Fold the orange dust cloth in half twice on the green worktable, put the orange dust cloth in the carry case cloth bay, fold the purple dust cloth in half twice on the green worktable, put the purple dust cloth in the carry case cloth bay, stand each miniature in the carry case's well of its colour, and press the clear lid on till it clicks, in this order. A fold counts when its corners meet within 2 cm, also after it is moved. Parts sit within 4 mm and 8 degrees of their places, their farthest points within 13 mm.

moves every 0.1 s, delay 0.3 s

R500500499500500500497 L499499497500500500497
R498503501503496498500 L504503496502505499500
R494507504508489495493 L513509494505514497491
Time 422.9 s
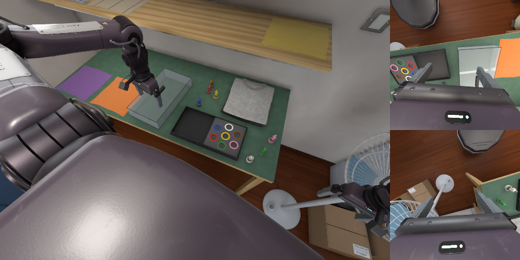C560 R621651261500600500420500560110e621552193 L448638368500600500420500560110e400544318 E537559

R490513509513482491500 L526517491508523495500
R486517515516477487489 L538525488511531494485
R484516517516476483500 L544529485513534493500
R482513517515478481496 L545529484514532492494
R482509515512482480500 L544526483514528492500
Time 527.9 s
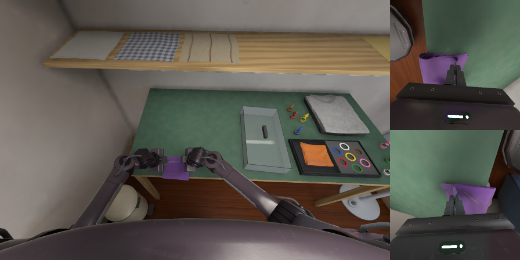C555 R486700336470591528498528404003e561623258 L462700335528591530493471596003e421624239 E500554

hold
hold
R501500500
hold
hold
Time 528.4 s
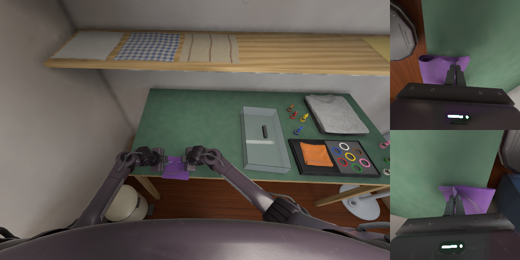C555 R486701336470592527498527404003e560623259 L462701336529592527494473596003e422624242 E500554

hold
hold
R502499499
R503500499
hold
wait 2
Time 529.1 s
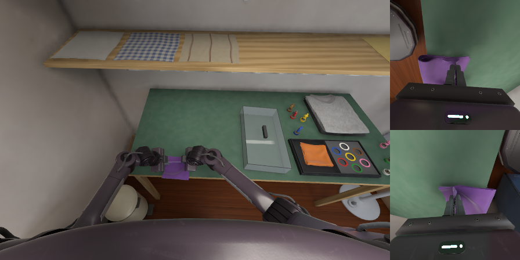C555 R486701336470592527498527404003e560623259 L462701336529592527494473596003e422624242 E500554

R503490498505500500500 L501490498505499501500
R505480495509501500500 L503480495510499501500
R504469486511502500500 L503469485512499500500
R502462477512502500500 L501463477512498500500
R501465468510503500500 L499465469510499500500e484489457
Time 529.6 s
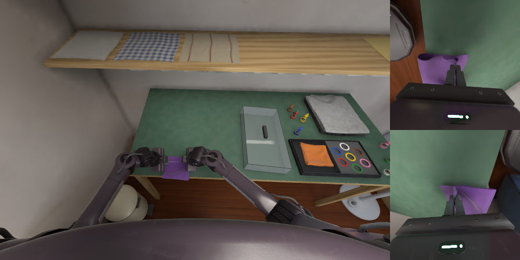C555 R487697335470590533497534406003e565623256 L462697335528590534493466594003e420623236 E500554

R500472464507503500500 L499471465507501500500
R500480466504503500500 L499479468504502500500
R500488474 L499488476502501500500
R500500496500497500500 L499500494500497500500
R501511517499493500500 L501511511499494500500
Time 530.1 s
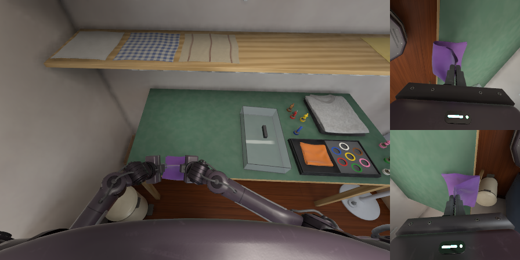C554 R487681322472583547493547412003e578622250 L462681322528583547493453588003e412618219 E500554

R502521530497492500500 L502520523497492500500
R502527534495492500500 L501526527494493500500
R502532530491494499500 L501532525491497500500
R502534523488496499500 L500535521489500500500
R501528514488498499500 L499528513489501499500
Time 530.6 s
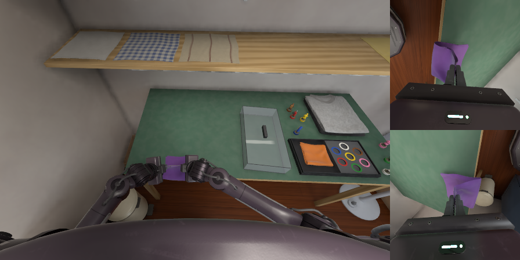C555 R487688328468585542502544410003e575622252 L462688326524585546484457589003e415620221 E500554

R501519506490499499500 L500518506490501499500
R501508501494499499500 L500508501494501500500
hold
hold
hold
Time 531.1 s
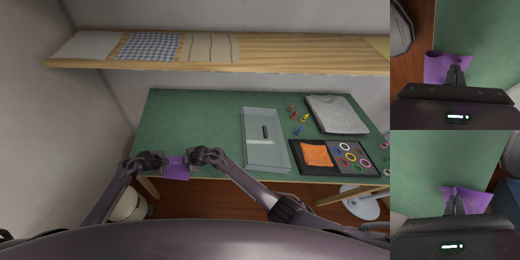C555 R487701335468591525506528404003e563622260 L463701333526592531485472595003e423624235 E500554

R501500499
hold
hold
hold
R501492497505501501500 L500491496505499501500e498500488
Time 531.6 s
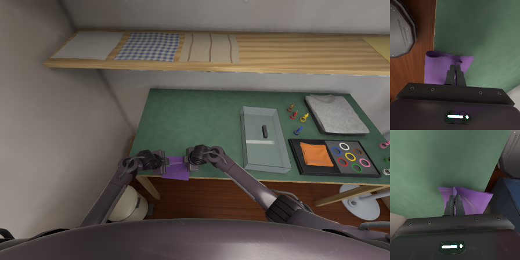C555 R487701335468592524507527404003e562622261 L463701333526592530485473595003e423624236 E500554

R501482493510502501500 L499482492510498501500
R501471484512502501500 L499472484512498501500
R500464476512502501500 L498464477512499501500
R497466469509505501500 L496465472509503501500
R494471466506508501500 L493471471506506501500
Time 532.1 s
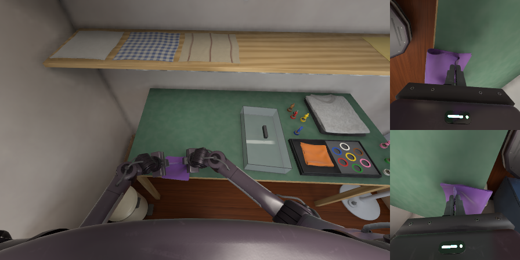C555 R487694332467588535505538408003e570623255 L463694329524588541484462591003e419623226 E500554

R493478469504509500500 L492478476504507500500
R494486476502507500500 L493485482502506500500
R497499497500501500500 L496498498501502500500
R501511517499496500500 L500511514499497500500
R503521530497493500500 L502521524497494500500
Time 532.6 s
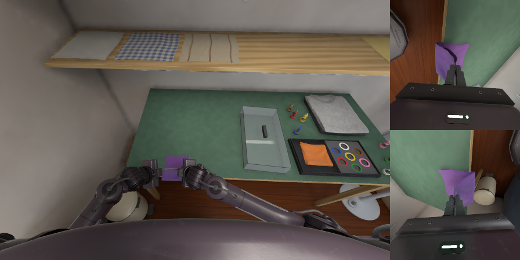C554 R484680317472583548493548413003e579621250 L460680317528583548492452587003e408614212 E500554

R503527534495493500500 L502526528495494500500
R503533530491495499500 L501532526491497500500
R502535524488497499500 L501534522488500500500e523514542
R502528514488498499500 L500528514488501500500
R502518506490498499500 L500518506490501499500
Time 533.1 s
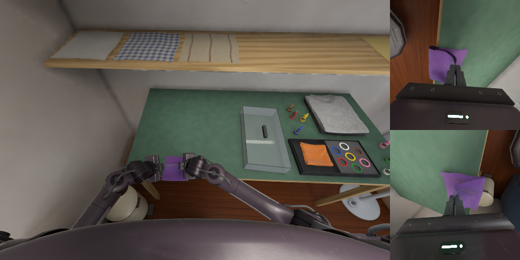C555 R484692331468587538502541409003e569623255 L460692329525587543486460590003e415621225 E500554

R501508500494499500500 L500508501495501500500
hold
hold
L500499498500500500500
hold
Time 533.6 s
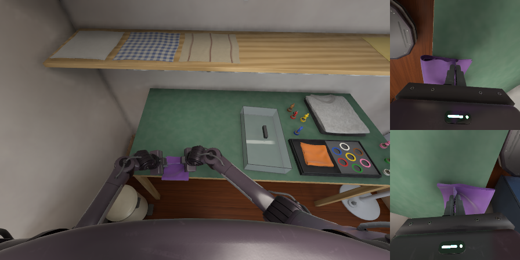C555 R484701335469592525504527404003e560622260 L460701333526592530487473595003e421624236 E500554

hold
L500499500
hold
R502500500 L500499500499500500500
R502503503497500499500 L500502503497501500500
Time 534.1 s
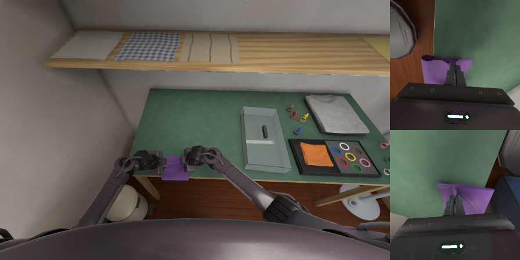C555 R484701335468592525504527404003e560622260 L460701333526592530487473595003e421624236 E500554

R502505506494500499500 L500505506494501500500
R502505508493499499500 L500506508493501500500
R502505507494499499511 L500505507494501500511
R501503504496500500500 L500503504496501500500
R501501501498500500527 L500500502498501500527
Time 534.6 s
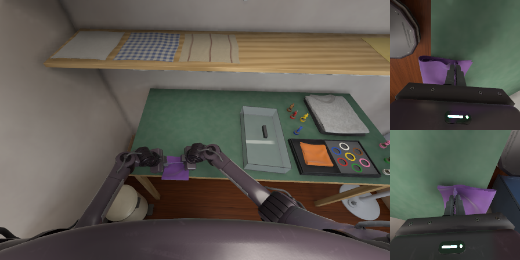C555 R484703338469593518505521402003e556621265 L460702336527593523488480597003e424624244 E500554

R501499502500500500500 L500500501
R500498502 L501499502
hold
R500497500 L501497500
R501487499 L501486499
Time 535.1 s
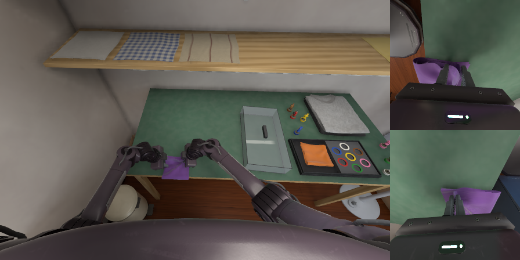C555 R485704339469594515505517402003e553619268 L460704337528594519490483598030e425624248 E500554

R502476496502501500527 L500476496502500500507
R508477487509503500500 L495477487509500500500
R512482476515505500508 L491482478515500500514
R514489467519506500500 L490489472519501500500
R513495466521507500500 L490495470521501499500e477486441
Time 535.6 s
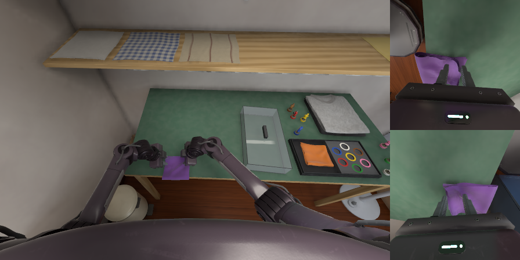C555 R486696337470593521503523403037e559621261 L459696335528593524489478597036e423624241 E500554

R514500466521507501507 L489499471521501499508
R515501467521506502500 L488500473521501500500
R516500468520506502504 L489499474521500500504
R515499472518505501500 L490499476518500501500
R511499478514504501500 L492498481514500501500
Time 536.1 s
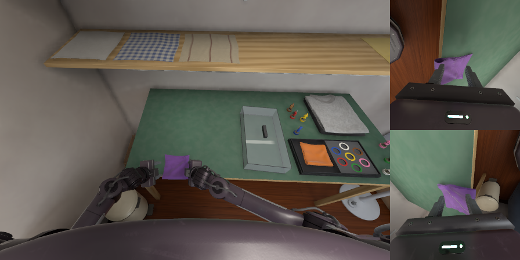C554 R492693323473580553493554416052e580621252 L453693323529580553491447584052e412618217 E500554

R506499489508503500500 L496499490
L499500497502500500500
R501500501
hold
hold
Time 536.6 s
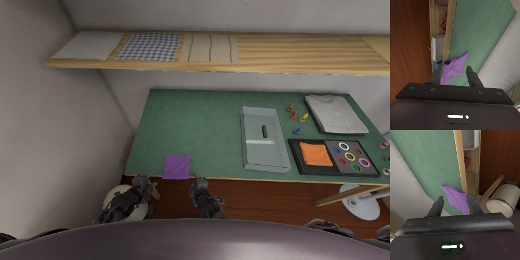C554 R498693312477564573486572432056e584621246 L449693314529564571491428569056e410610202 E500554

hold
hold
hold
R491507500503500500500 L509506500503499500500
R481515501506501500500 L518514500506499499500
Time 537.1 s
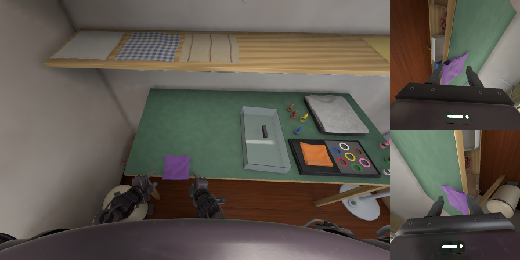C554 R498693312477564573486572432056e584621245 L449693313529564571491428569056e410610201 E500554

R474521502509501500500 L523521500508499499500
R473524504509501500500 L523525501509499500500
R481522506506501500500 L517523505507499500500
R493518508502500501478 L508518508503499500478
R501513507500500500500 L503513507
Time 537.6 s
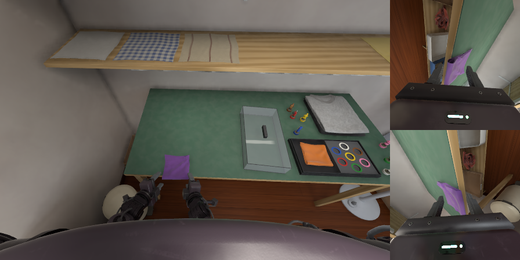C554 R488702313478555580485579441056e567626245 L458702314528556578490421560056e419616204 E500554

R502509505500500500470 L501508505500500500470
R501506502 L500505503
R500503501500500500460 L500503502500500500468
R500499502500500500469 L501500501
R501496503500500500470 L501500499498500500482
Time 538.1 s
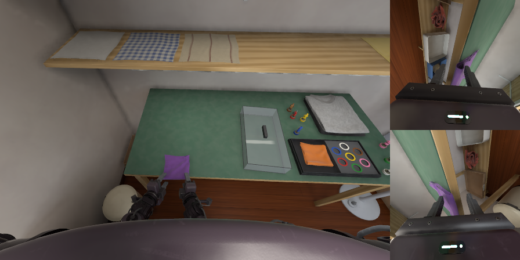C555 R486708317478553582485581443052e559626245 L460708317528553580489419558039e423619208 E500554

R501499499 L501500499
R502502497 L500500499
R502503497 L499499499
R502502496 L499499498
L499499498
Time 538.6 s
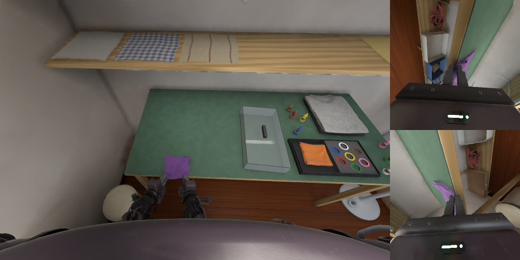C554 R485706319478552583484582445003e559626247 L460707319528553580489419557009e423620210 E500554

R502502497 L499499498
R502501498
R502500498 L499497500
R502495501496500500500 L500492502498501501500
R502489505493499500500 L500487505494501501500
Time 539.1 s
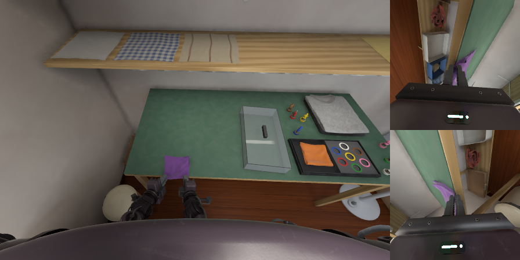C554 R485706318478553582484581444003e560626246 L460706318528554580489419558008e422619209 E500554

R502484508490499500500 L501483508489501501500
R502482508487498500500 L501481508486502501500
R502483506487498500500 L500484506488502501500
R502487504490499500500 L500488503491501501500
R502493502495499499500 L500493501495501501500
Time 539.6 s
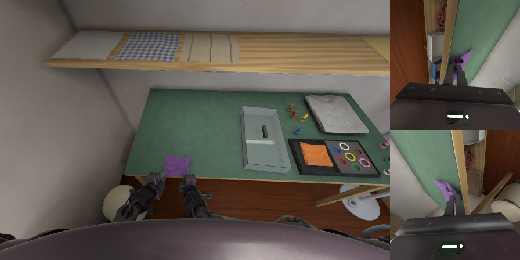C555 R485701320477563574485573434003e567625248 L460700321528563572491427568008e419618209 E500554

hold
L500499499500500500500
hold
hold
R503488498495500500500e509497503 L502488499496501500500e500500500
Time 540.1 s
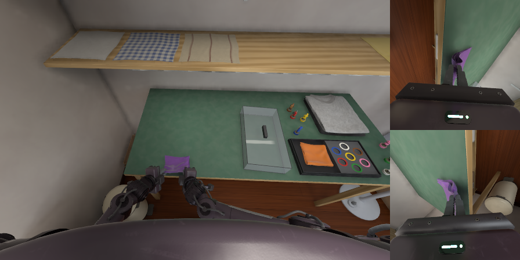C555 R486696322475571566488565425003e573623250 L460696323529572564493435576008e416618211 E500554

R505475498491499500500 L504475498491501500500
R506464498487499501500 L506464498487502501500
R506457496484498501500 L508457497484503501500
R508455495484497500500 L509456496485502501500
R509457495486498500500 L510458495486502501500e510512530
R517461492490498500500 L516461491490501501500e512511531
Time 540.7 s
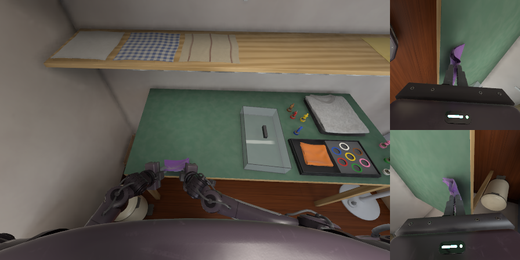C555 R487687321474578556488555418003e578622250 L461687322530579554494445583008e415618212 E500554

R528465488494498500500 L525465486494500501500e519510522
R537472483499499500500 L536471482499499500500
R543480480504500500500 L542478480504498500500
R540487483506500499500 L540485481506498499500
R530490487505500499500e525487478 L531490484505499499500
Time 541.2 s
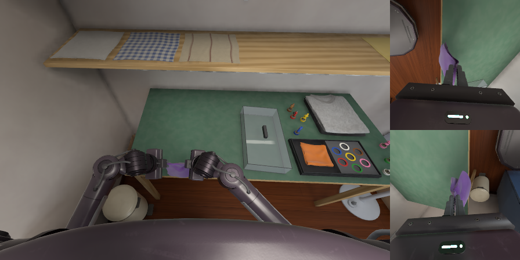C555 R497663316471589537492536407003e572625227 L471663317529589536497463593008e422623223 E500554

R517494493503500500500e513492485 L517495490503499499500
R506498498e505497494 L506498496
Re501500500
hold
hold
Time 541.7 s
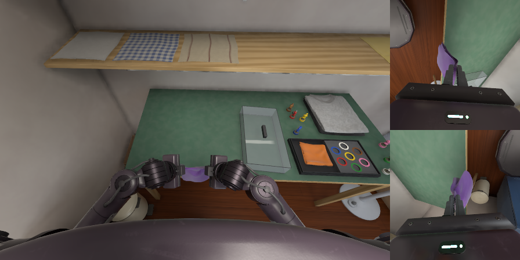C554 R512657310471586543493543410003e582620218 L486657311528586543494457590008e411619224 E500554

hold
hold
hold
hold
hold
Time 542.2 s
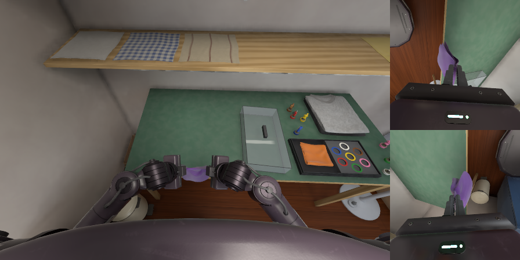C555 R513657310472585543493543410003e583619217 L487657310528586543494457590008e411619223 E500554

hold
hold
hold
hold
hold
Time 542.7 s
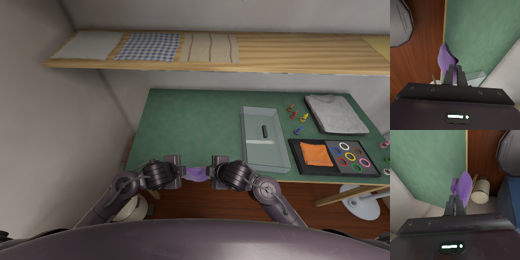C555 R513657310472586543493543410003e583619217 L487657310528586543494457590008e411619223 E500554

hold
hold
hold
hold
hold
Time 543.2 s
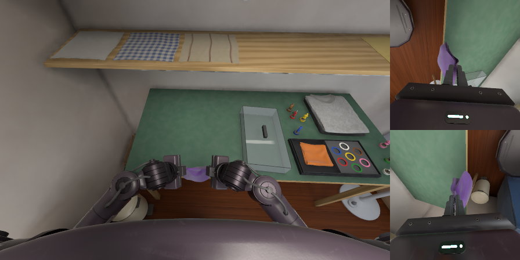C555 R513657310472586543493543410003e583619217 L487657310528586543494457590008e411619223 E500554

B500498500
B500494500
B500488500
B500482499
B500475499
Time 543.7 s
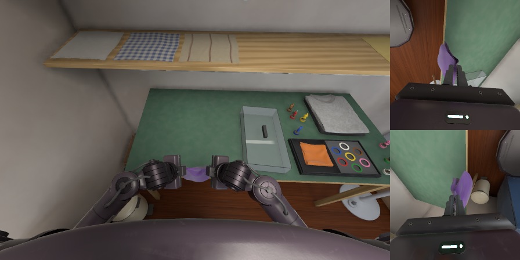C555 R513657310472586543493543410003e584619217 L487657310528586543494457590008e412619223 E500554

B501470499
B501465499
B500460499
B500455499
B501451499
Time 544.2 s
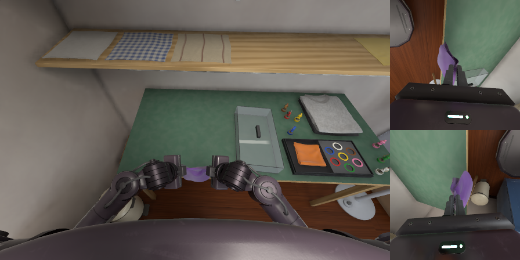C555 R513657310472586543493543410003e583619217 L487657310528586543494457590008e411619224 E500554

B501448499
B500444498
B500440498
B501438498
B501436499
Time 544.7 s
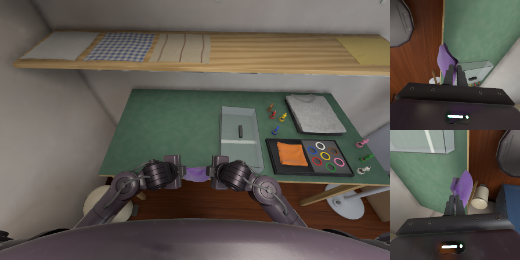C555 R513657310472586543493543410003e586619217 L487657310528586543494457590008e414619223 E500554

B500435498
B500433498
B501433498
L500500499 B501433499
B501434498
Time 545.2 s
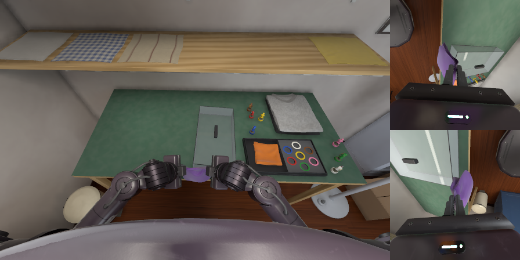C555 R513657310472586543493543410003e587619217 L487657310528586543494457590008e415619223 E500554

B501435498
B500437498
B500439499
B501442499
B501445498
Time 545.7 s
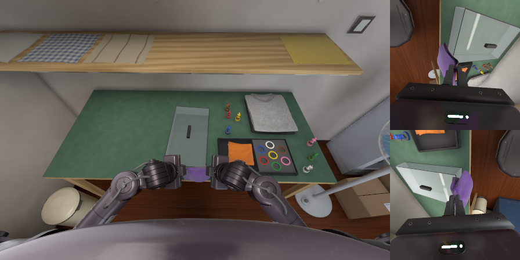C555 R512657310471585543493543410003e582619217 L487657310528586543494457590008e410619223 E500554

B500449498
B500453499
B501458499
B501462499
B500468499
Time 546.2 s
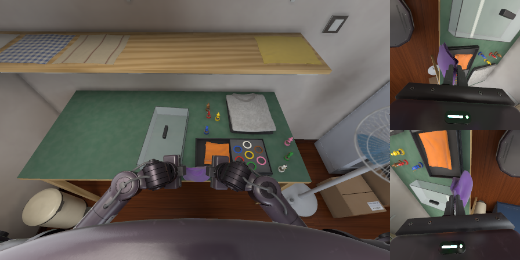C555 R512657310471585543493543410003e584619217 L486657310528586543494457590008e413619223 E500554

B500473499
B500479499
B500484500
B500491500
B500496500
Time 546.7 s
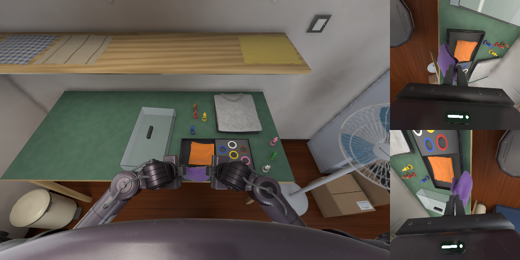C555 R512657310471585543493543410003e583619217 L486657310528586543494457590008e411619223 E500554

hold
hold
hold
hold
hold
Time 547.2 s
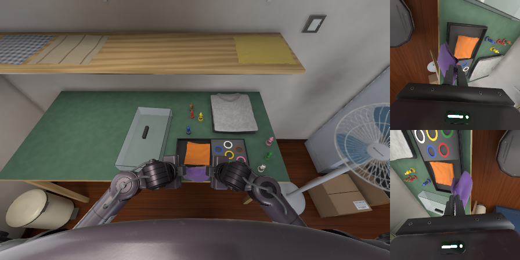C555 R512657310471585543493543410003e582619217 L486657310528586543494457590008e410619223 E500554

hold
hold
hold
hold
hold
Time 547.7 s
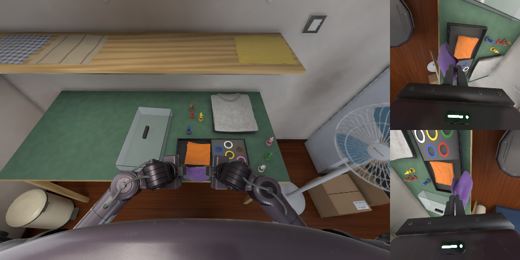C555 R512657310471585543493543410003e583619217 L487657310528586543494457590008e411619223 E500554

hold
hold
R500501512 L500501512
R500503526 L501504526
R501506539 L501506539
